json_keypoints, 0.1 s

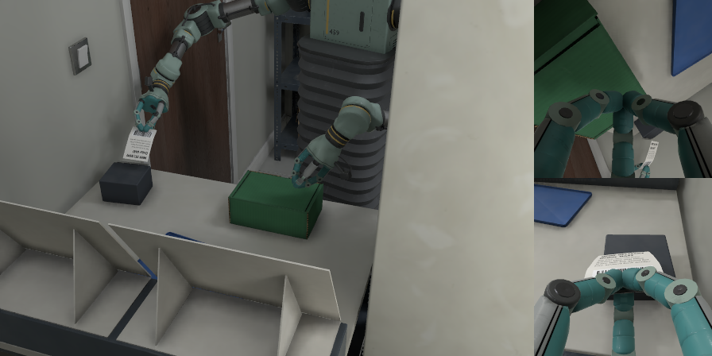R 641 -396 163, 85 36 -38, 16 -87 -46, 0, tips 0 -7 147, 7 2 146, -6 5 147. L 636 153 162, 35 -47 -81, 92 31 22, 0, tips 0 8 146, 6 -4 147, -7 -4 147. Base. Camera 1821 866 1051, -70 -48 -54, -56 83 -1
{"right": {"points": [538.1, -439.6, 208.2, 639.0, -387.7, 167.6, 642.2, -405.2, 158.4], "thumb": [0.0, -6.7, 146.6], "index": [6.6, 2.4, 146.0], "middle": [-6.3, 4.5, 146.8]}, "left": {"points": [593.8, 209.1, 259.0, 645.1, 156.0, 163.9, 626.6, 149.8, 159.5], "thumb": [0.0, 7.5, 146.3], "index": [6.4, -4.0, 146.7], "middle": [-6.7, -3.7, 146.5]}, "base": [0.0, 0.0, 0.000]}

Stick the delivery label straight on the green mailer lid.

{"right": {"points": [533.1, -406.3, 219.1, 633.9, -354.4, 178.6, 637.1, -371.8, 169.3], "thumb": [0.0, 2.4, 141.6], "index": [-4.6, -2.7, 139.7], "middle": [5.7, -3.7, 138.8]}, "left": {"points": [594.1, 209.7, 258.7, 645.5, 156.6, 163.6, 626.8, 150.2, 159.2], "thumb": [0.0, 3.8, 145.2], "index": [2.0, -1.9, 144.3], "middle": [-2.8, -0.6, 144.2]}, "base": [-0.1, 0.0, 0.000]}
